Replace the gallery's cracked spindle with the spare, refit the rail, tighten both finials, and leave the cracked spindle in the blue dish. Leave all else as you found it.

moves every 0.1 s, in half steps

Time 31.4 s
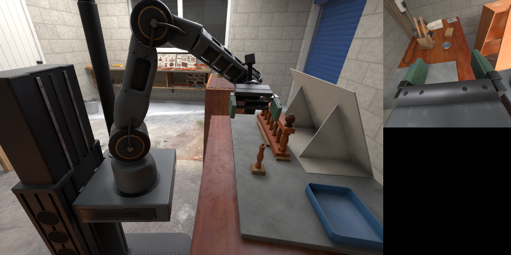C526 R539540350484519403401499516094e476491374

hold
B499500503
B495500511
B490500522
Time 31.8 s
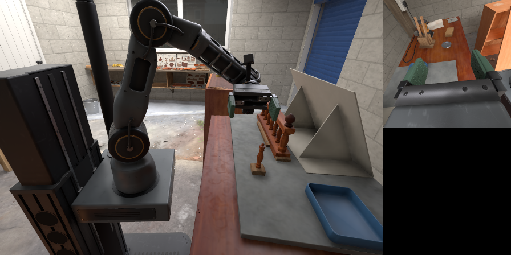C526 R539540351485519403401499515094e475491375

B484500533
B480499543
R499500501 B476499552
B472498559
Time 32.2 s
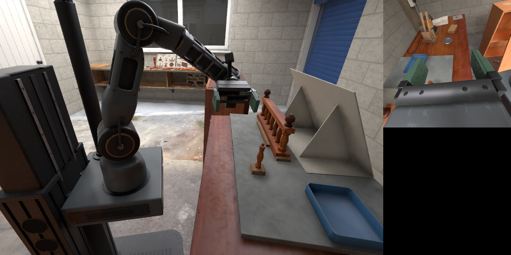C526 R530540365500519402400499500094e466491379

B469498565
R497498500 B466498570
B464498573
B463497577
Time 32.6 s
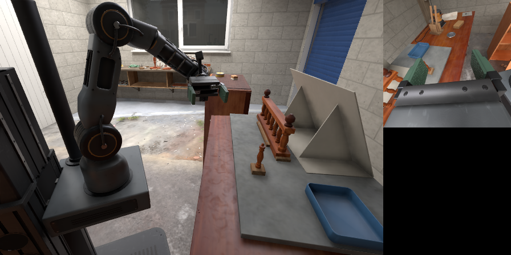C526 R512540383521519404402499478094e448491382

B464497578
B464497575
B464497572
B466498569
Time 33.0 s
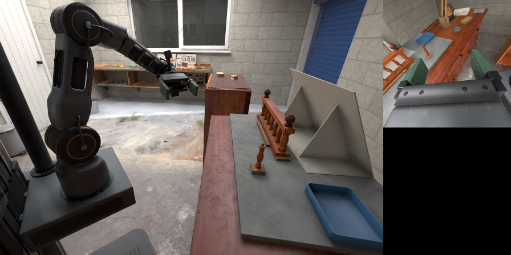C526 R490540398543519412410499456094e427491382

B469498564
B472498559
B475498552
B479499542
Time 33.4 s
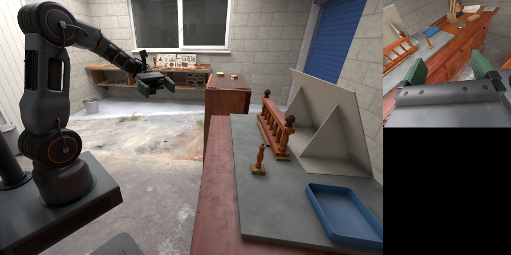C526 R472540406558519421420499440094e412491378

B484499532
R503500500 B489499523
B494499513
R501500499 B499499507
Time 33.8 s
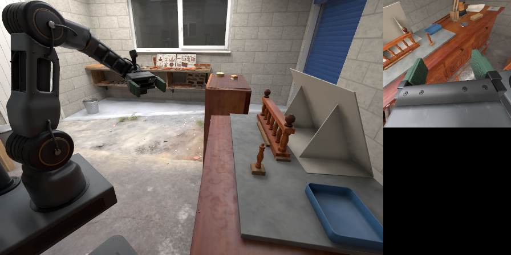C526 R466540407563519424423499436094e406491376

B504499510
B508500521
B512500534
B515500545
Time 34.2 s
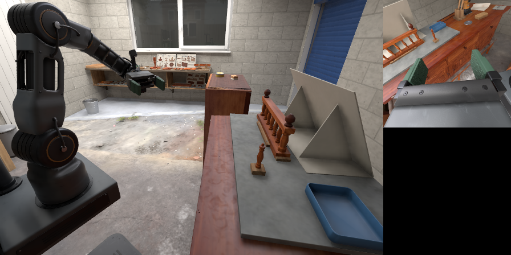C526 R464540415568519429428499431094e406491379

R500500503 B519500554
B522501563
B525501571
B527502576
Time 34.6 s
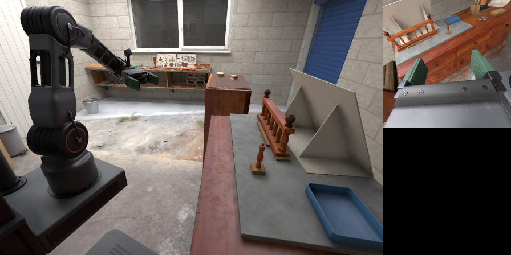C526 R455540436580519443442499419094e405491389

R499500501 B528502580
B528502582
B529502581
B529502580
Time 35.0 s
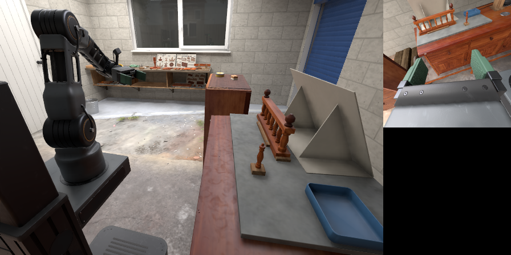C526 R438540460591519463463499407094e401491403

B527502577
B525502573
B523502566
B521502556
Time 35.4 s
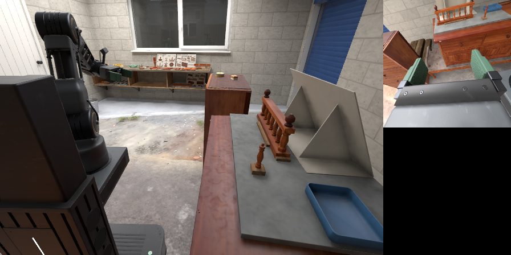C526 R418540477597519483483499401094e394491413

R501500499 B518502546
B513501536
B509501524
B505501513
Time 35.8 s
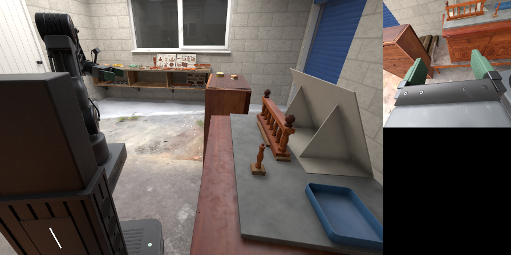C526 R408540483598519493493499400094e390491418

R504500501 B502501502
B502501494
B503501487
B504501481
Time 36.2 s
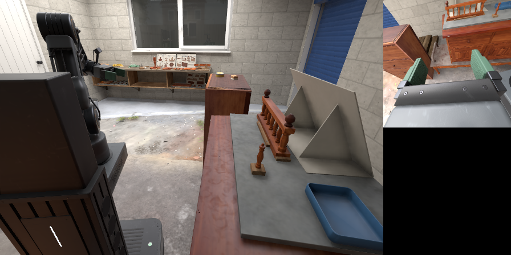C526 R410540484598519491491499400094e390491419

B506501476
B508501470
B509501464
B511500458
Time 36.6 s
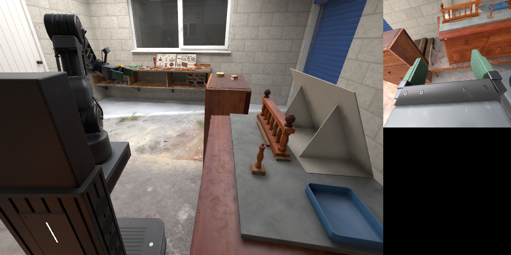C526 R420540486596519482482499402094e393491423

R501500499 B512500454
B514500449
B515500444
B516500438
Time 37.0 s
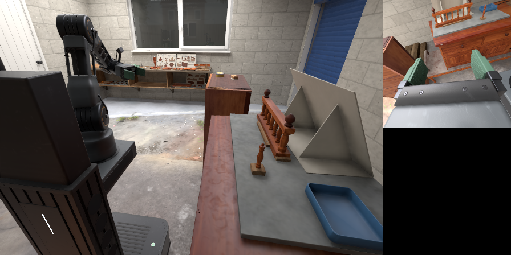C526 R435540488592519467467499406094e399491430

B517500433
B519499429
B520499424
R503500500 B520499422
